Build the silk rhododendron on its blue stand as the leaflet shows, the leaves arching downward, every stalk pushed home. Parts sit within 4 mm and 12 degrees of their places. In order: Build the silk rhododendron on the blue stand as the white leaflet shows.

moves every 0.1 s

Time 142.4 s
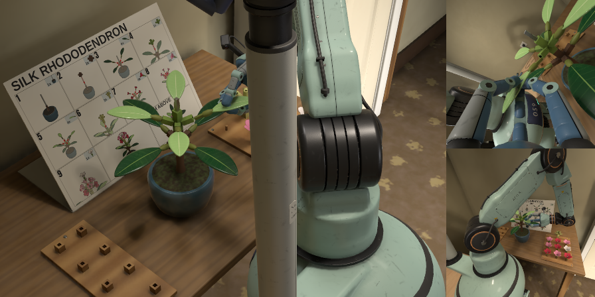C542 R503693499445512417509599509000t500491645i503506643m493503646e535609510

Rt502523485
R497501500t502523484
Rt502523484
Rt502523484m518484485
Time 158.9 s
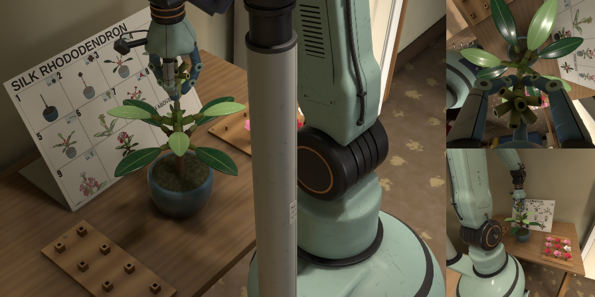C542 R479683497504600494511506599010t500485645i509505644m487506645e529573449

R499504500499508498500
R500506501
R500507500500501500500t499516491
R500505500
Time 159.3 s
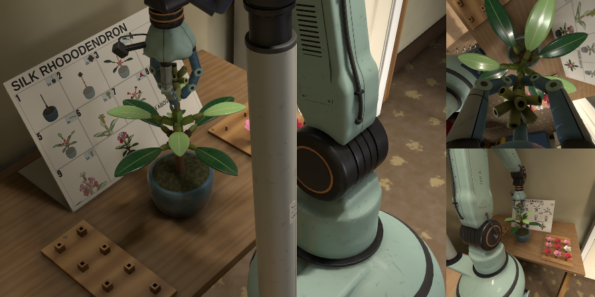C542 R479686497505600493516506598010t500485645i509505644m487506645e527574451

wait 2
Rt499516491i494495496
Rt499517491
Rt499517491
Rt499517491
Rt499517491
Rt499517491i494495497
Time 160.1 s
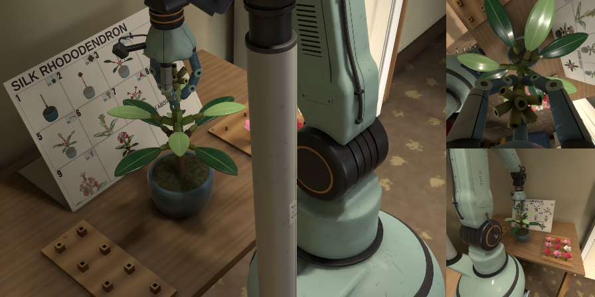C542 R479686497505600493516506599010t500486645i510505644m487506645e527574451

Rt499517491
Rt499517491
R500503500500501501500t499517490
R500507500501501502500t499517490
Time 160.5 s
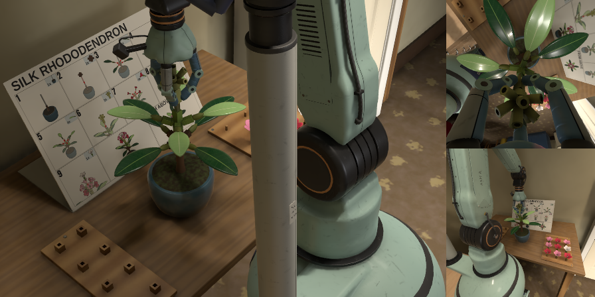C542 R479687497504600493517506598010t500486645i510505645m487506645e527574451

R500510500t499517490
R500510500501501501500t499517490
R500510500t499517490m515484487
R500508500t499517490i495495496
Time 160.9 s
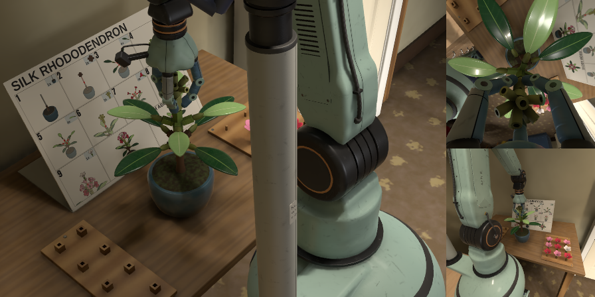C542 R479691497502600494518505598010t500486645i510505644m487506645e526574452

Rt499517490
R500500500t499513493i496496497m513489491
Rt500504498i499499500m504496498
Rt500499500i501500500m499500500
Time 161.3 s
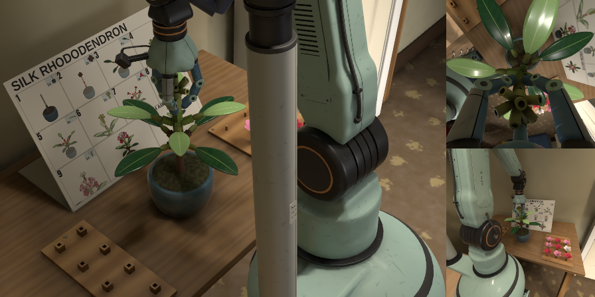C542 R479691497502600494518505598012t500485645i510505644m487507645e525574452

Rt500497500i503502500m497501500
Rt500496500i504502500m496502500
Rm497501500
Ri503502501
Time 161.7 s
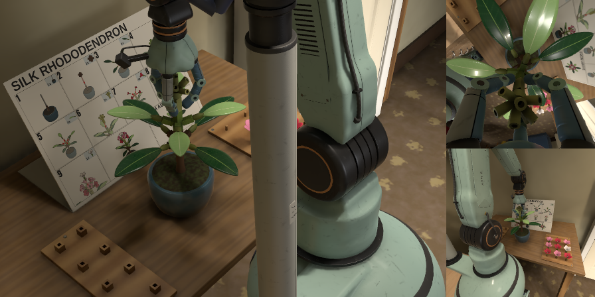C542 R479691497502600494518505598020t500481645i514507644m483509645e525574452

Rt500498501i504503502m498501501
Rt500498501i505503502m498502501
Rt500498501i504503501m498502501
Rt500498501
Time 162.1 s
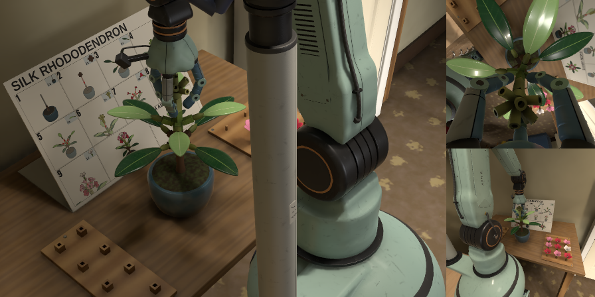C542 R479691497502600494518505598026t500479646i518510646m482510646e525574452

Rm499501501
Rt500499500
R500499500t500498500i502501501m498501501
R500495499i502501500
R500490498t500494500i505503500m495503500
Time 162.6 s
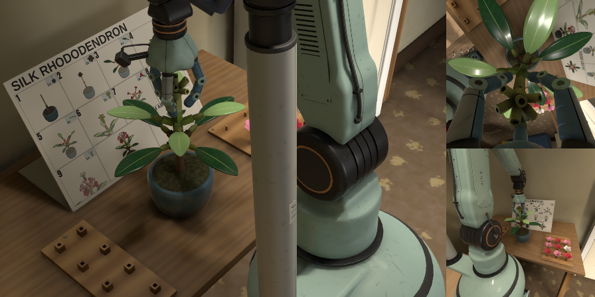C542 R479690497503600494518505598031t500476647i521512647m480512647e526574452

R500488498t500495500
R500488499t500496500i504503500m496503500
R500490500t500493500i507504500m493504500
R499491501t500495500i505503500m495503500
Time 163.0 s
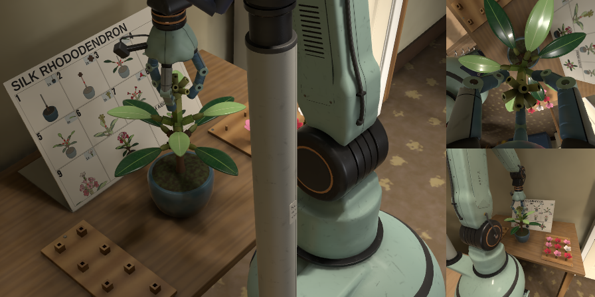C542 R479685496502600495518505598044t500470647i526515646m474515647e528573449

R499491502t500491500i508505500m492504500
R499489502t500496500i504502500m496502500
R500487502t500493500i507504500m493504500
R501485503
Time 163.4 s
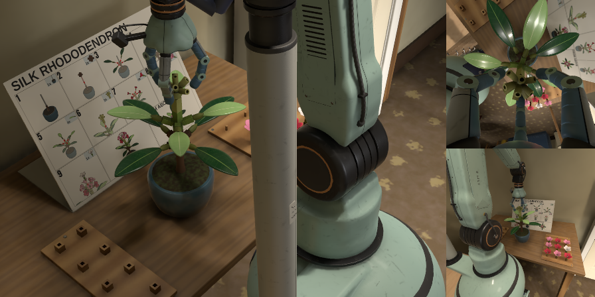C542 R478680497502600494518505598062t500461647i534520647m466519647e530573448

R500478503
R499473502
R499478501
R499487500
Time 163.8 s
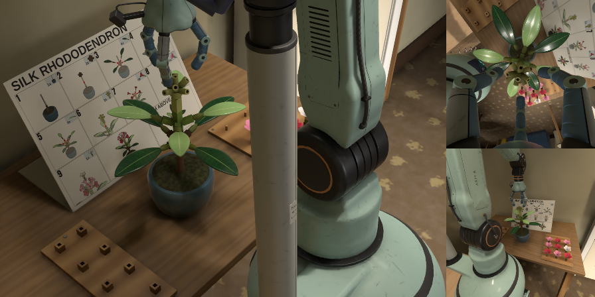C542 R478670498502600495518505598067t500459647i536521646m464521647e533572445

hold
R500499500
hold
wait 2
R500494501
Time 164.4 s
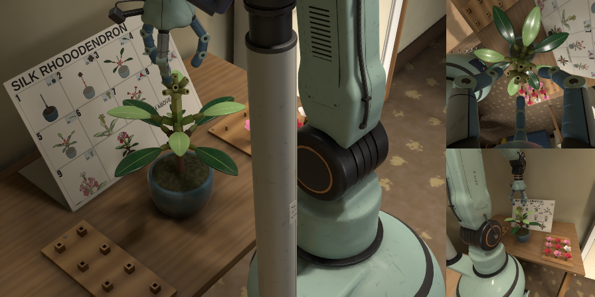C542 R478669498502600494518505598067t500459647i536521646m464521647e533572445

R500488501
R500489500
R500493500
R500496500
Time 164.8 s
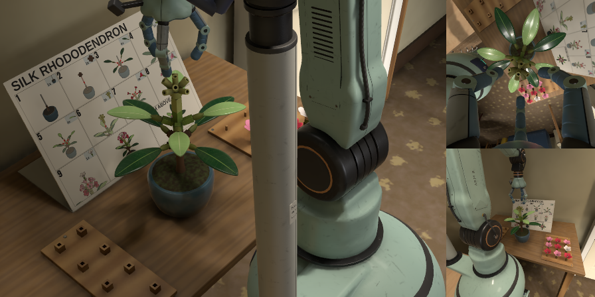C542 R478665498502600494518505598067t500459647i536521646m464521647e534572444

R500497500
hold
hold
hold
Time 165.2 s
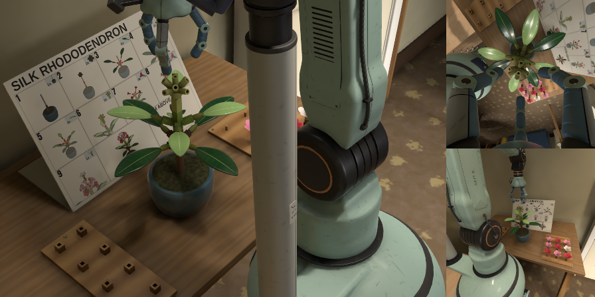C542 R478664498502600494518505598067t500459647i536521646m464521647e534572444

B495500500
B483502500
B468503500
B459504500
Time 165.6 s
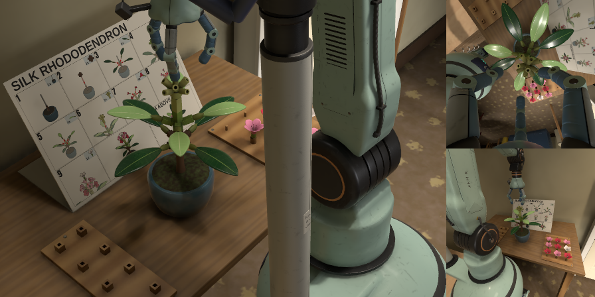C542 R482665494503600494518505598067t500459647i536521646m464521647e539572439

B459505500
B470504500
B487501500
hold
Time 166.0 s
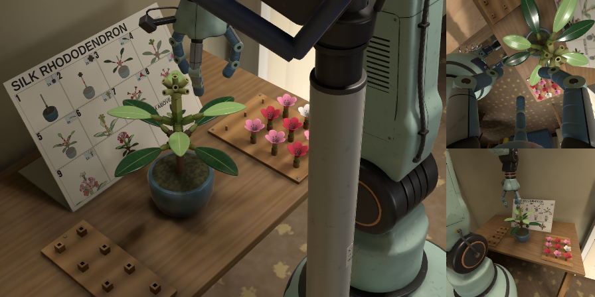C542 R492664483502600495518505598067t500459647i536521646m464521647e548572429

hold
hold
hold
hold
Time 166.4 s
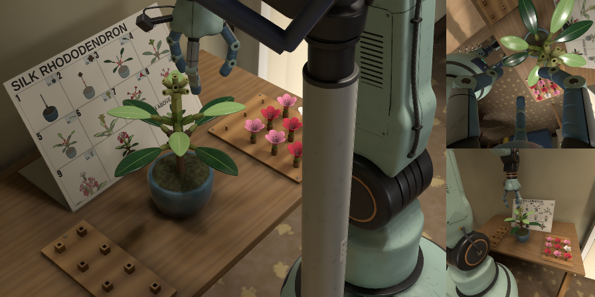C542 R491665484502600494518505598067t500459647i536521646m464521647e547572430

hold
hold
R502505507501503500500t500505500i496497500m505497500
R505510516501506500500
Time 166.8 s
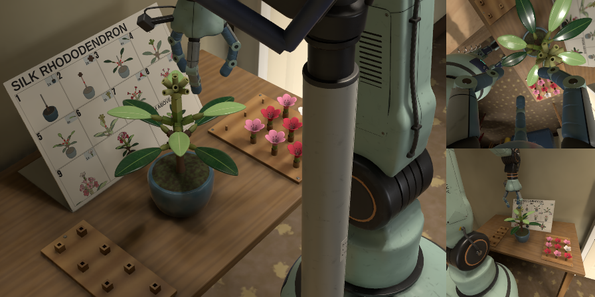C542 R492665485502600495519504598066t500460647i536521646m464520647e547572430

R510519530502512501500t500506500i496498500m505497500
R514528542504516502500t500505500i496498500m505497500
R520535546505519503500t500501500i499499500m501499500
R523538545505520503500t500506498i493496498m508496497
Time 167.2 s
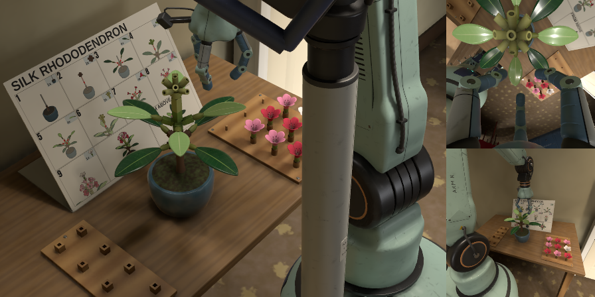C542 R499679504498600499544501590053t500466647i531518646m470517647e542574438

R527541540504520503500t500501500i497499500m501499500
R531543534503520503500t500505499i495497499m506497499
R537545527502521501500t500498501i501500501m498501501
R541546520501520500500
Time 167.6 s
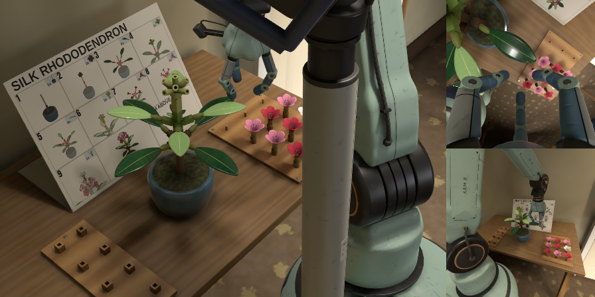C542 R513697518496600503569501573046t500468646i527516646m474515646e539578452

R544546514500519499500
R547546508499519498500
R546546503499518497500
R544548499498516497500
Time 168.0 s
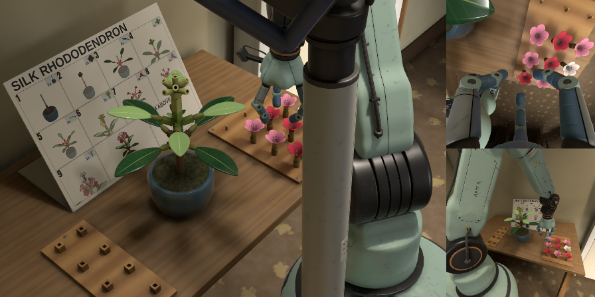C542 R532717521499600501586501551049t500467647i529516647m472516646e541584466

R535544496498512498500
R525538495499509498500
R513525496500505499500
R505514497500502499500
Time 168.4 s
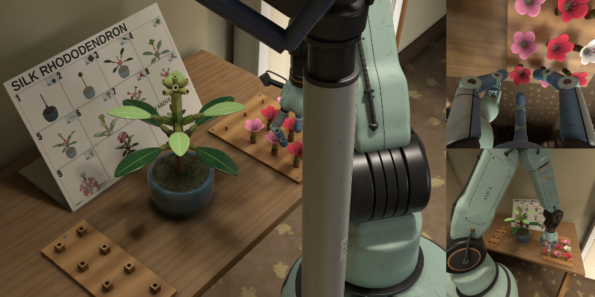C542 R541731519500600499591500541049t500467647i529516647m472516646e543591478

R501505499
hold
hold
hold
hold
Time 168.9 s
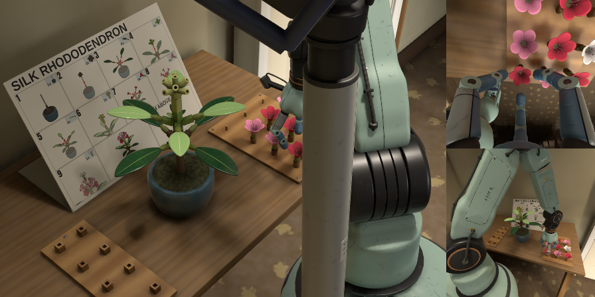C542 R542732519501600499591500541049t500467647i529516647m472516646e543592479

R500510500
R501519500500500501500t500502500i499500500m501499500
R500520500t500505498i494497498m505497498
R500515500t500504500i496498500m503498500
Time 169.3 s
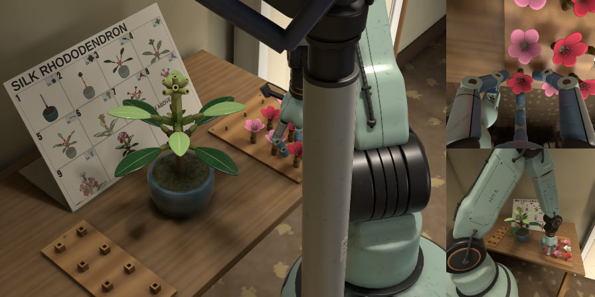C542 R542738519500600499591500541046t500469646i527515646m473515646e543596484

R500510499t500503499i496498499m504498499
R500508500t500503501i498499501m502499501
R500507500t500501500i499499500m501499500
R500507500t500505498i494497498m506497498
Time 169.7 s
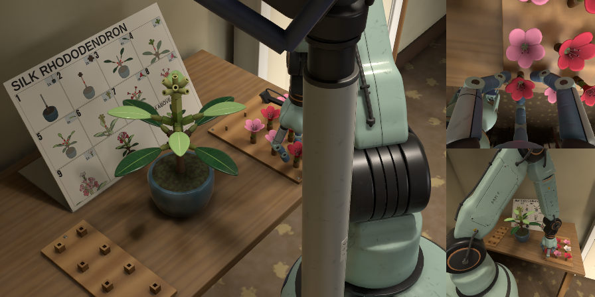C542 R542742519500600499591500541038t500473646i523513646m477513646e542599486

R500506500t500509500i492496500m508496500
R500505500t500510501i492495501m508495501
R500503500t500501500i498498500m502499500
Rt500502500i498499500m502499500
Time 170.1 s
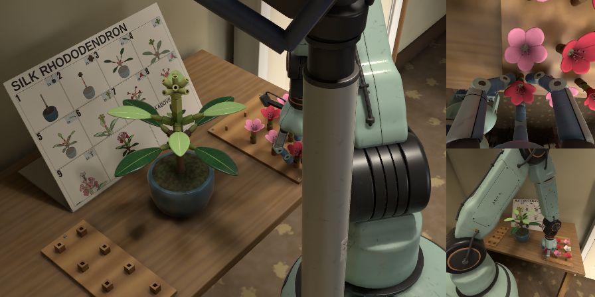C542 R542744519500600499591500541022t500480646i516509646m484509646e542600488

Rt500503499i497498499m503498499
Rt500508498i492496497m508495497
Rt500504501i497499501m503498501
Rt500502501i498499501
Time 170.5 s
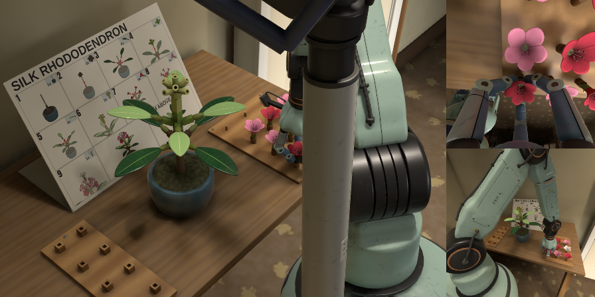C542 R542744519500600499591500541012t500486646i512507646m488507646e542600488

Rt500502502i504502502m496502502
Rt500504500
Rt500505500
Rt500506500
Rt500504498i494497498m506497498
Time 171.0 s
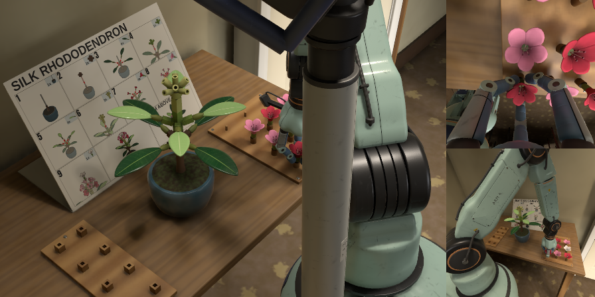C542 R542744519500600499591500541014t500490647i515509647m485509647e542600488

Rt500508495i488493494m512493494
Rt500511492i484491491m516491491
Ri488493493m513493493
Rt500510494
hold
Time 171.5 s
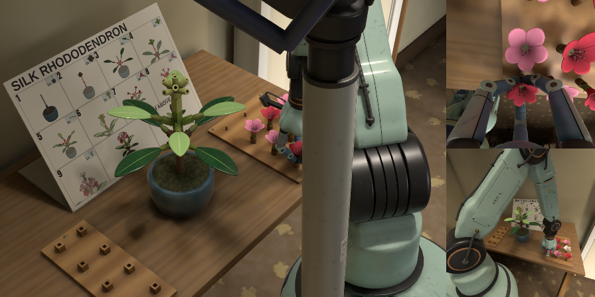C542 R542744519500600499591500541006t500491646i511505645m489506645e542600488

Rm512494493
R500500500
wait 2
R501494500
R500487500
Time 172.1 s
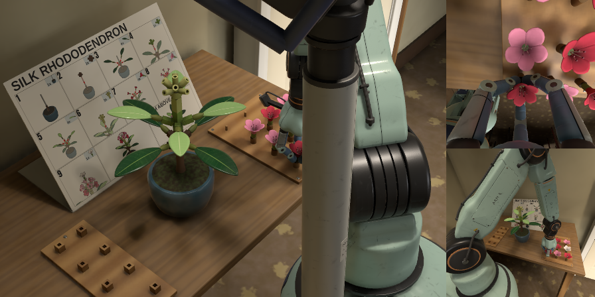C542 R542744519500600499591500541006t500491646i511505645m489506645e542600487

R499481500
R497478499499501501500m511493493
R488473498494504503500
R478469497488507506500
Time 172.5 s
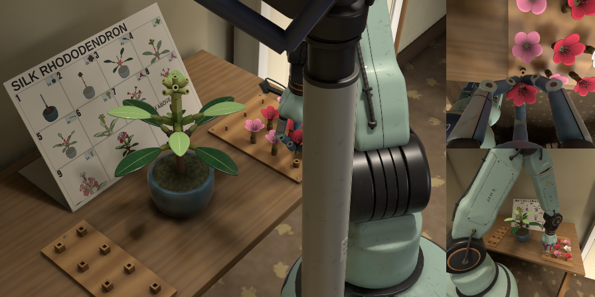C542 R540736519499600498592502540006t500491645i511505645m489506645e543594481

R468466495484508510500
R462465495483507512500
R460463496483504514500
R461460496482502515500
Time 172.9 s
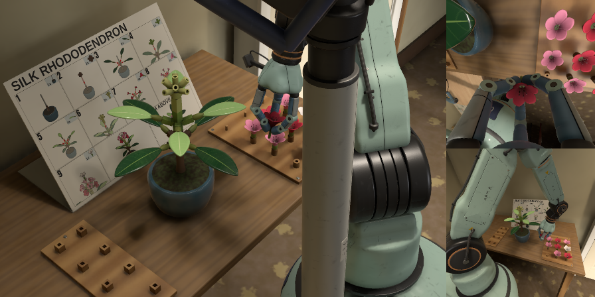C542 R526720516484596477594523527006t500491645i511505645m489506645e542591478

R463459496482500516500
R464457497482499517500
R467456499482499518500t500508496m512493493
R468455500482500518500
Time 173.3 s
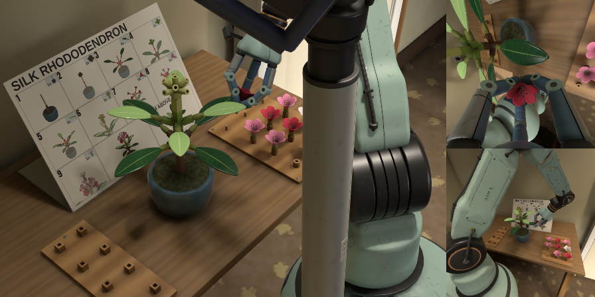C542 R508699514461578451584552517006t500491645i511505645m489505645e541593479

R469455500482500518500
R470455499482500518500
R472461496484500516500
R476472493487499513500
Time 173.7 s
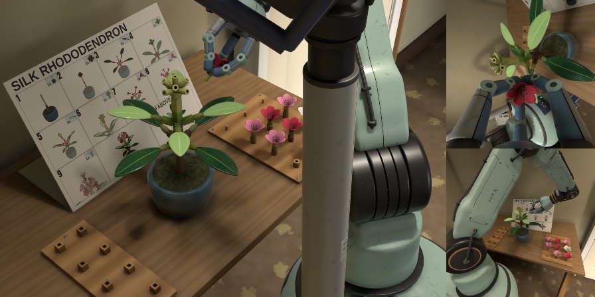C542 R496681513447556436570571503006t500491645i511505645m489505645e540596483

R483486492492499508500
R491498493
R496501496
R499501499499501501500
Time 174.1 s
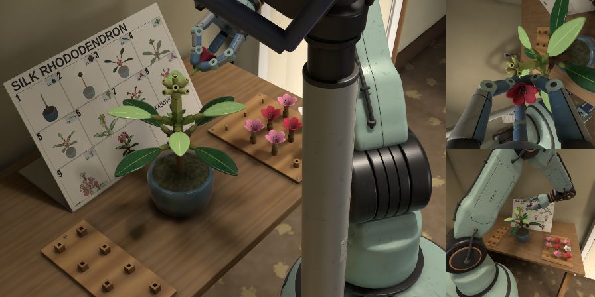C542 R490676509443545431564577497006t500491645i511505645m489505645e539597483

hold
hold
hold
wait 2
R497501498498499502500
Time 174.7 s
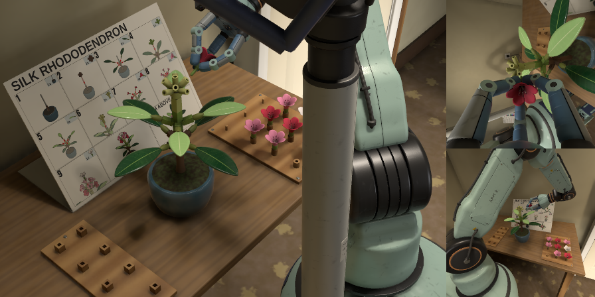C542 R490676509442544431563577496006t500491645i511505645m489505645e539597484

R494502496496498503500
R493503495497498502500
R495502494
R498502496
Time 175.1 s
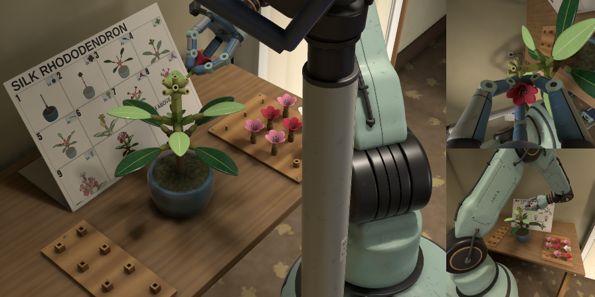C542 R487677507443540428561579495006t500491645i511505645m489505645e537599485

hold
R500500500
hold
hold
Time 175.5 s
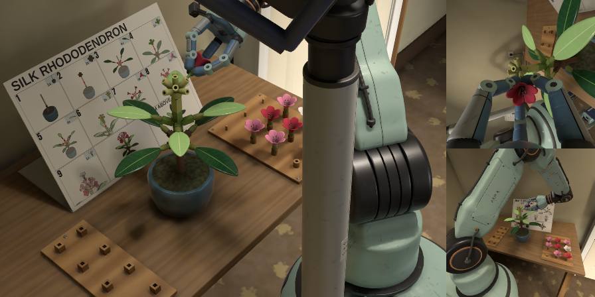C542 R487677507443540428561579495006t500491645i511505645m489505645e537598485

hold
hold
R498502498498500501500
R496503495497501502500
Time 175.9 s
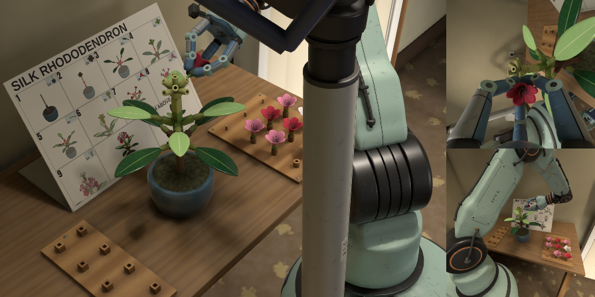C542 R486678506442538428560579493006t500491645i511505645m489505645e537599485

R495504494497501502500
R496504495497500502500
hold
Rt500506497i491496495m510495494
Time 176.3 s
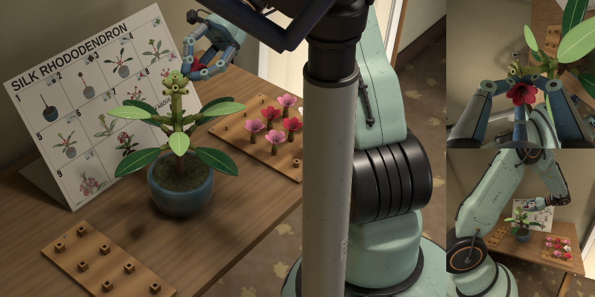C542 R485679505441534427559580490006t500491645i511505645m488505645e536600486

Rt500502499i497499498m504498498
Rt500499500i501501500m499501500
R499500500t500497500i503502500m497502500
Rt500495500i504502500m496503500
Rt500490500i507505501m493505501
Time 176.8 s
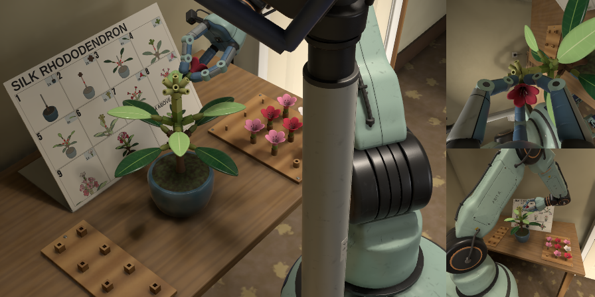C542 R485679505441534427559580490015t500486646i514507645m485508645e536600486

Ri505503501m496503501
Rt500495501
Rt500498501i501501501
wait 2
R503499503t500495500i503502500m496503500
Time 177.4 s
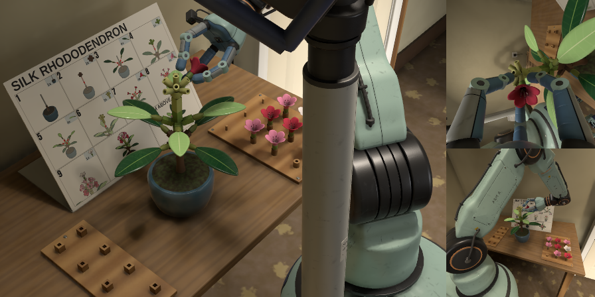C542 R485679505441534427559580490026t500479647i519510646m482510646e536600486

R506498505t500494500i505503500m495504501
R507498506t500489500i510506500m490506501
R506499506t500495500i505503500m495503500
R505498506t500490500i509505500m491505500
